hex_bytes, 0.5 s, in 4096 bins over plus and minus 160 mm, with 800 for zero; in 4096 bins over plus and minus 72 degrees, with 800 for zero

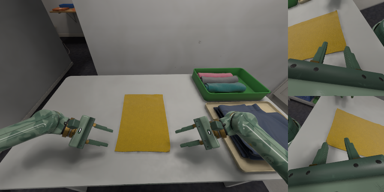R 150 446 204, -86 52 -2, -28 -44 85, 44. L -150 447 208, 84 55 -1, -27 41 -87, 45. Base. Head 0 45. Camera 522, 0 71 71, 100 0 0

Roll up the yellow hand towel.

7E580F86A7EB82EA439A87E67F186C82B84B5F2980800800800800800
